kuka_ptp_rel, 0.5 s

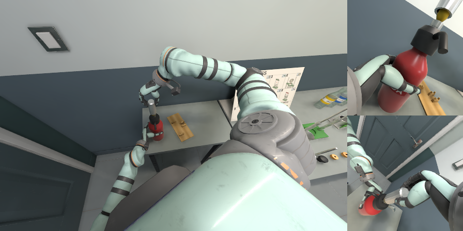R joints 45 67 -32 127 104 -81 27, 393 -167 302, 2 -1 -100, 52 86 1, 22, tips 13 17 104, 17 52 105, 3 52 106. L joints 14 -2 -45 78 -151 11 -129, 385 -178 94, -1 -96 -27, -100 2 -2, 73, tips 17 -3 106, 20 -88 102, 7 -87 106. Torso joints 328. Base. Head -36 52. Camera 75 -45 669, 46 -37 -81, -59 -81 3

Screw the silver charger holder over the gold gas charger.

R: PTP_REL {A1 -1.20, A2 -0.47, A3 -0.35, A4 -0.12, A5 -1.50, A6 0.74, A7 -0.74}
R: GRIP(7.7)
L: GRIP(57.5)
